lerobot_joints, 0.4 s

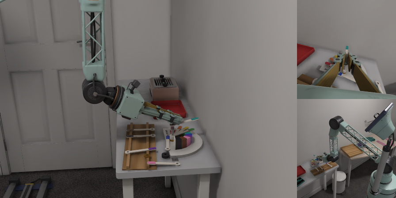R joints -17 61 123 8 -67 0, 909 226 107, 89 13 -44, 15 -99 0, 10. Torso joints 220. Base. Camera 723 -995 649, 6 93 -35, 100 -8 -2
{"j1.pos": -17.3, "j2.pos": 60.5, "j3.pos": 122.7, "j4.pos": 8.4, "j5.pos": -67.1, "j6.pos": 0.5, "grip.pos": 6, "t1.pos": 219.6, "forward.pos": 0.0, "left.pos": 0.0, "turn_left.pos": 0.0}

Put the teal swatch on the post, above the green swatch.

{"j1.pos": -17.6, "j2.pos": 61.5, "j3.pos": 122.3, "j4.pos": 9.1, "j5.pos": -68.2, "j6.pos": 0.7, "grip.pos": 4, "t1.pos": 219.6, "forward.pos": 0.0, "left.pos": 0.1, "turn_left.pos": 0.0}
